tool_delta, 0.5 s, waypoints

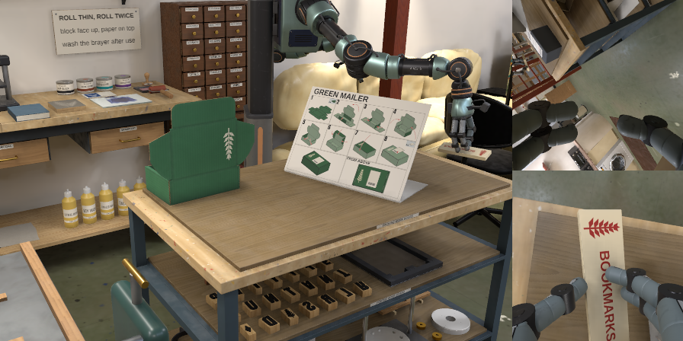R 648 499 1649, 15 98 -15, -70 0 -71, 25, tips 0 -19 144, 12 16 145, -12 31 147. L 476 442 2511, 34 58 -74, 26 70 67, 34, tips 0 26 129, 12 -25 130, -12 -25 130. Base. Camera 636, 0 33 94, 100 0 0

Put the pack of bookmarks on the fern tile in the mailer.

R496493499500498500488t500502500i500505502m500491498 L500500500500500500501t500500500i500500500m500500500 B500500500
